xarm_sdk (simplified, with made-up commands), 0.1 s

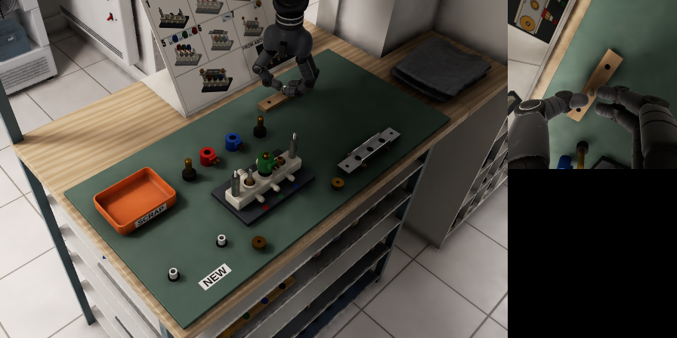R 877 -268 39, -1 -2 -100, -92 -40 2, 10, tips 0 -18 159, 15 15 160, -15 15 160. Base. Camera 297 534 785, 44 -54 -72, -75 -66 4
arm.set_servo_cartesian([877.2, -267.7, 39.3, 179.1, -1.1, -66.5])
arm.set_gripper_position(56)
arm.move_thumb(0.0, -17.6, 158.8)
arm.move_index(15.2, 15.1, 160.0)
arm.move_middle(-15.2, 14.9, 160.0)
base.move(0.0, 0.0, 0.0)

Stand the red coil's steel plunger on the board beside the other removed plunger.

arm.set_servo_cartesian([872.5, -259.6, 82.7, 179.0, -1.0, -67.0])
arm.set_gripper_position(57)
arm.move_thumb(0.0, -17.2, 158.8)
arm.move_index(15.2, 15.2, 159.9)
arm.move_middle(-15.2, 15.3, 160.3)
